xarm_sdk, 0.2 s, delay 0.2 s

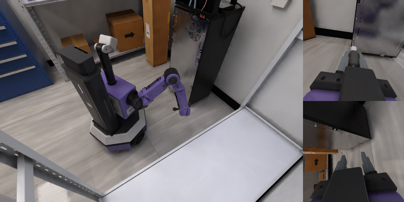R 441 -445 299, 80 31 -50, -21 -64 -74, 47. L 562 13 121, 92 -38 0, -38 -92 -5, 29. Base. Camera -403 -727 1312, 51 41 -76, 60 -80 -3
right.set_servo_cartesian([440.5, -444.9, 299.2, -124.4, -26.7, -51.5])
right.set_gripper_position(425)
left.set_servo_cartesian([562.4, 13.5, 121.1, -93.4, -87.2, -109.2])
left.set_gripper_position(265)
base.move(0.0, 0.0, 0.0)

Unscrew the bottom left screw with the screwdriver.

right.set_servo_cartesian([440.0, -444.7, 293.9, -124.4, -26.7, -51.5])
left.set_servo_cartesian([562.4, 13.1, 115.3, -87.8, -87.2, -114.8])
left.set_gripper_position(178)
